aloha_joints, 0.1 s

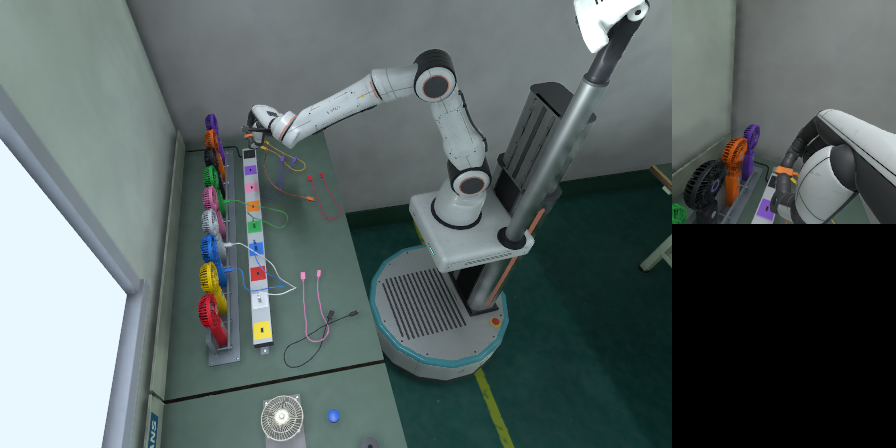R joints 17 21 99 116 -53 -29, 698 -361 265, 45 -32 -83, -9 -95 31, 0, tips 24 53 154, 26 81 156, 9 64 89, -14 61 79, -31 59 72. Torso joints 479. Base. Camera 669 787 1137, -15 -62 -77, -97 24 -1
[0.292, 0.364, 1.736, 2.021, -0.930, -0.502, 0.00, 0.024, 0.053, 0.154, 0.026, 0.081, 0.156, 0.009, 0.064, 0.089, -0.014, 0.061, 0.079, -0.031, 0.059, 0.072, 0.479, 0.000, 0.000, 0.000]

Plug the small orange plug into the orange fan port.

[0.343, 0.484, 1.646, 2.002, -0.863, -0.476, 0.00, 0.027, 0.067, 0.147, 0.028, 0.068, 0.149, 0.009, 0.064, 0.089, -0.014, 0.062, 0.079, -0.031, 0.059, 0.072, 0.479, 0.000, 0.000, 0.000]
